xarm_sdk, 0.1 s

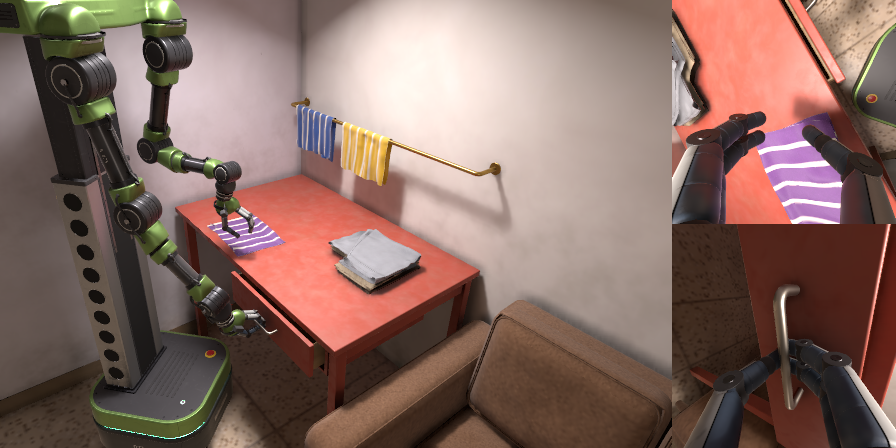R 472 -102 680, 56 65 -50, 33 38 86, 0, tips 0 -3 144, 12 2 145, -12 2 145. L 334 150 892, 48 2 -88, -87 -14 -48, 40, tips 0 29 146, 12 -28 147, -12 -28 146. Base. Camera 893 -1285 1747, -13 87 -47, 99 17 4
right.set_servo_cartesian([471.7, -102.4, 679.6, 120.2, 0.0, 139.3])
right.set_gripper_position(0)
right.move_thumb(0.0, -3.3, 143.9)
right.move_index(11.5, 2.3, 144.7)
right.move_middle(-11.5, 1.9, 145.4)
left.set_servo_cartesian([333.7, 149.6, 892.2, -151.5, -2.6, -82.2])
left.set_gripper_position(266)
left.move_thumb(0.0, 28.8, 145.6)
left.move_index(11.5, -27.7, 146.9)
left.move_middle(-11.5, -27.9, 146.5)
base.move(0.0, 0.0, 0.0)

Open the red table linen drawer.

right.set_servo_cartesian([451.2, -125.2, 680.8, 120.5, 0.3, 139.2])
right.move_thumb(0.0, 16.7, 131.9)
right.move_index(11.5, -11.8, 136.9)
right.move_middle(-11.5, -14.1, 136.8)
left.set_servo_cartesian([333.5, 149.5, 892.3, -151.5, -2.6, -82.2])
left.set_gripper_position(267)
left.move_thumb(0.0, 28.9, 145.6)
left.move_index(11.5, -27.8, 146.8)
left.move_middle(-11.5, -28.0, 146.4)
